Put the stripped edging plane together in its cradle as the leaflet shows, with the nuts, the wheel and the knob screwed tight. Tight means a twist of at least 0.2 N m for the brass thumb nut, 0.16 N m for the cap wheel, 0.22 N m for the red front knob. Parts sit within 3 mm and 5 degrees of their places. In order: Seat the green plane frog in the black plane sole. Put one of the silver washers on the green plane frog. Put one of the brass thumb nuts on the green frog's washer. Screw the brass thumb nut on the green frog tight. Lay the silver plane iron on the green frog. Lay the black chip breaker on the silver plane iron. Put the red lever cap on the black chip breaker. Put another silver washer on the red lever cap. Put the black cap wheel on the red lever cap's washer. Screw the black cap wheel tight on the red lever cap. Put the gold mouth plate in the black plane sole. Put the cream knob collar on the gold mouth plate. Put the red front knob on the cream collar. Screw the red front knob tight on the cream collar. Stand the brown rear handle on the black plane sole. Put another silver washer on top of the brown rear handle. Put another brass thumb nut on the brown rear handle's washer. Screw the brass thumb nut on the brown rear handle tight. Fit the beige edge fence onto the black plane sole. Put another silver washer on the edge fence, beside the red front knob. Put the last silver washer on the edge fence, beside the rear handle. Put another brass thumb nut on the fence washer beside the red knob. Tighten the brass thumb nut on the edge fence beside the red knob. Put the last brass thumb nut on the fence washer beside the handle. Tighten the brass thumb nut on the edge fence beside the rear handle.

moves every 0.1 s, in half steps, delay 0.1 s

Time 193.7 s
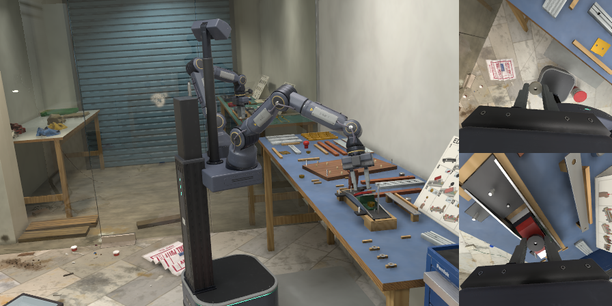C514 R616639639504591458580472447035e554555704 L513610919500600501558500418026e451526876

R498498501505608449500
R498498501506606451500e507498507
R497498502505606449500
R497498502505608449500
R497498502506608451500
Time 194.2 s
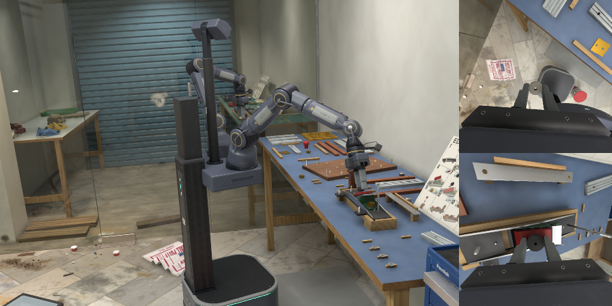C514 R616639639505591458489459410035e556554707 L513610919500600501558500418026e451526876

R497498502506608451500
R497498502506606451500
R497498502506606451500
R498498504506606451500
R498498504506606451500
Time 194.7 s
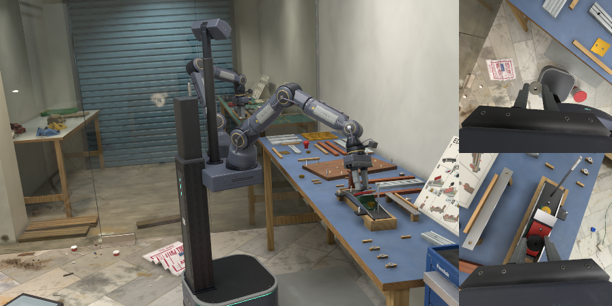C514 R616639639504591458409486461035e560554711 L513610919500600501558500418026e451526876

R498498504505608449500
R498498504505608449500e509500511
R498498504505606449500
R499498503507606448500
R499498503506604451500
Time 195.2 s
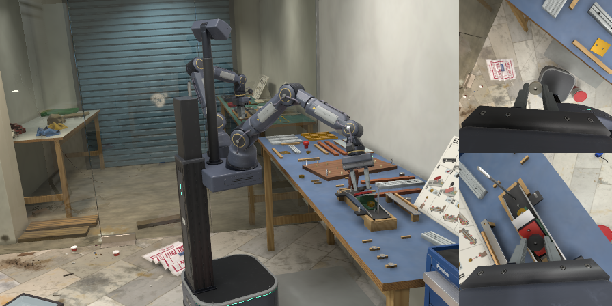C514 R616639639504591458418527551035e563554715 L513610919500600501558500418026e451526876

R499498503505608449500
R499498503504602452500
R499498503504566469500
R499498503501526487500
hold
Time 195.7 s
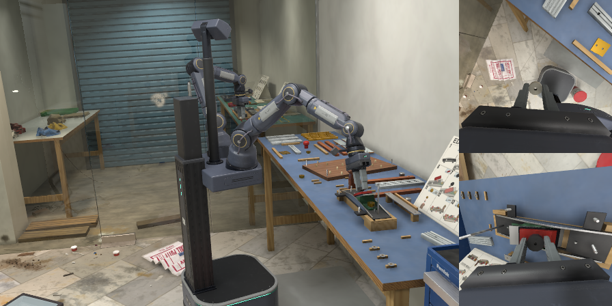C514 R616639639504591458479542588035e566555718 L513610919500600501558500418026e451526876

hold
R499498503500498500514
R499498503499488503506
R499498503499454520500
R499498503496418538500
R497496499495398547500
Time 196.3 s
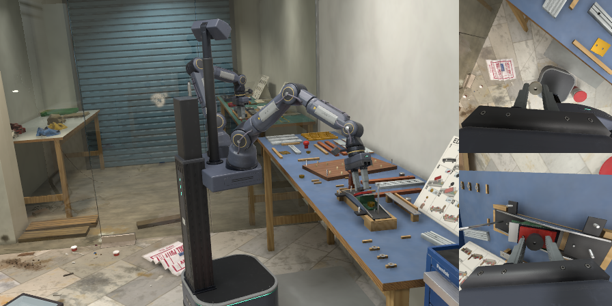C514 R616639639504591458449538577041e565554717 L513610919500600501558500418026e451526876

R497496499494394549500
R497498499495390551500
R497500499494394549500
R497498499496394548500
R498498501496394548500
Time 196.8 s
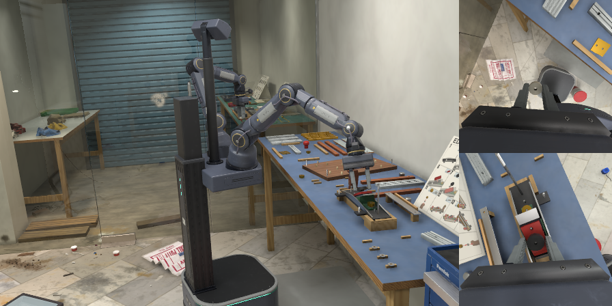C514 R616639639505591458400504498041e561554713 L513610919500600501558500418026e451526876

R497496499494392549500e481500479
R498498501494394549500
R497498499494396549500
R498498501494394549500
R497498502494394549500
